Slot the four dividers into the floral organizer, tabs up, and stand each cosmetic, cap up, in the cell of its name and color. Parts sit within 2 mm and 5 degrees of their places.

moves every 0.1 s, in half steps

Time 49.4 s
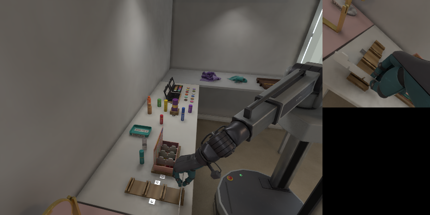C527 R522643363500600500402500521000t515541622i523555621m506555622r492529571l484530562e570587375

R495488530r500499496l501500497
R491476557498500500500m499495498r500499496
R487470585
R484468597498500502500r500500496l500501499
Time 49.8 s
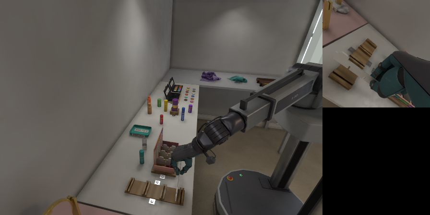C527 R520638376500600499402500521000t515541622i523555621m506555622r492528568l484530559e569583385

R483466603
R482468605
R478476606500500502500r500500497l500501499
R474488605
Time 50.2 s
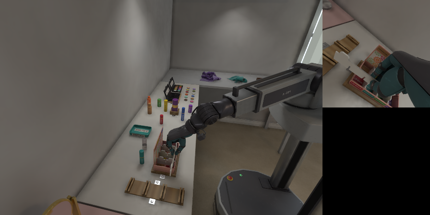C527 R516632397499600497402499521000t515541622i523555621m506555622r492528565l483531557e567578404

R472502602
R472514594498502502500
R479528565
R488534534
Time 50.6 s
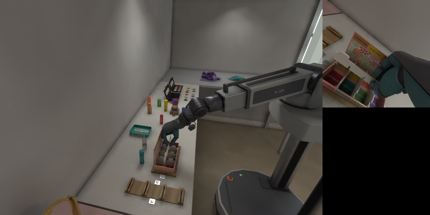C527 R511636413498600496402499522000t515541622i523555621m506555622r492528564l483531556e563581419

R497524512
R499508504
hold
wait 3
R502502502500498500500
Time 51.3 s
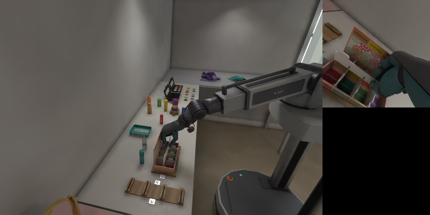C527 R510638414498600496402499522000t515541622i523555621m506555622r492528564l483531556e563583420

R502506502
R502506502500498498500
R500506502
R500506502
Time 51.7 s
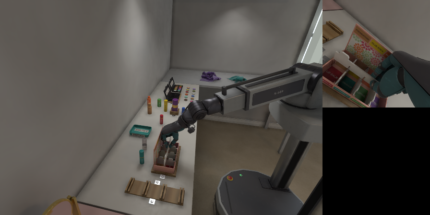C527 R511640414499600497402500520000t515541622i523555621m506555622r492528564l483531556e563584420

R499506504
R498506502
R496504501
R498502500
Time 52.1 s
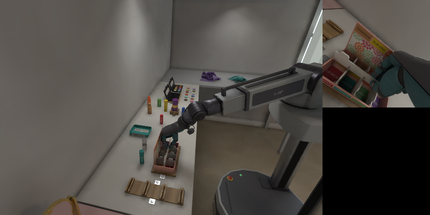C527 R510641414499600497402500520000t515541622i523555621m506555622r492528564l483531556e562585420

R504500501
R505500503
R503502507
R497502505t501509497
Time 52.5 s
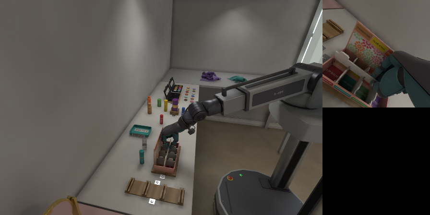C527 R511641414499600497402500520000t515541622i523555621m506555622r492528564l483531556e563585420

R493502505
R495504503
R500506500
hold
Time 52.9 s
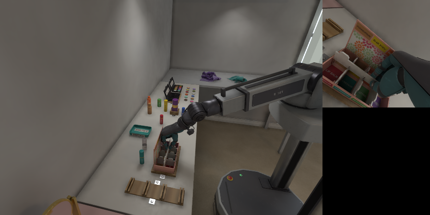C527 R511642414499600497402500520000t515541622i523555621m506555622r492528564l483531556e563586420

hold
hold
R500512502
R500524502500500498500
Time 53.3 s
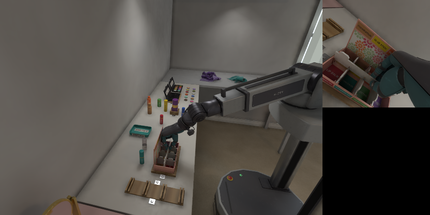C527 R511643414499600497402500520000t515541622i523555621m506555622r492528564l483531556e563587420

R500528502
R499524504t500507497i500496499m500497498
R502514502502500509500t500502499i500499499m500499499
R502504502503500521500t500499500i500501500m500501500r500500501
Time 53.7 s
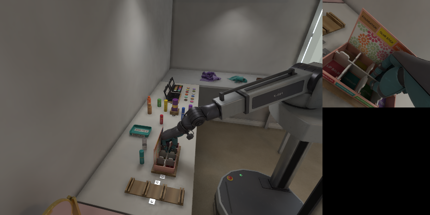C527 R511648414498600498402498520000t515540622i524555621m506555622r492528564l483531556e563591420

R504500501506500526500r500499500
R504498501506500526500t500499500i500501500m500501500r500500499
Rt500499500i500501500m500501500r500500499
R502500500501500506500t500497500i500503500m500503500
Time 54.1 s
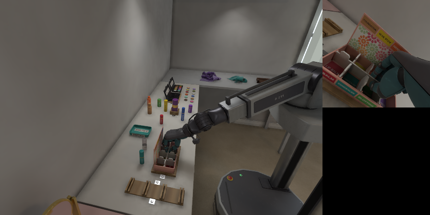C527 R511647414482598501404482520003t515539622i524557621m506556622r493528564l483531557e570595419

hold
Rt500496500i500504501m500504500r500500503l500499504
Rt500496500i500505502r499501506l500500504
Ri500505502m500503501l499500507
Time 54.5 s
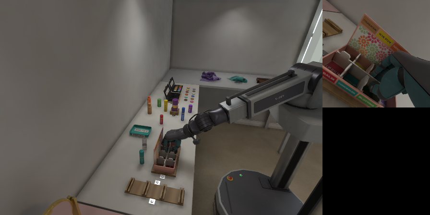C527 R511648414481598501404481520011t515535622i524561622m506560622r492528567l483531559e571595418

R500496502r499502509l500500507
R500474502l500501508
R501450506498500498500t500499500i500501500m500502500r500502506l500501505
R514446528500496492500t500495500i500504500m500505500l500502504
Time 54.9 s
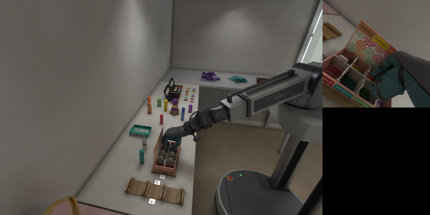C527 R511642415481598501404481520016t515533622i524565623m506562623r492530576l482531567e571591419

R527456551499492487500t500492500i500508500m500508500l500501502
R539476579499492487500t501489500i500511500m500510500l500500503
R542492596499492487500t501489500i500511500m500511500l500500502
R537500607500494490500i500507500
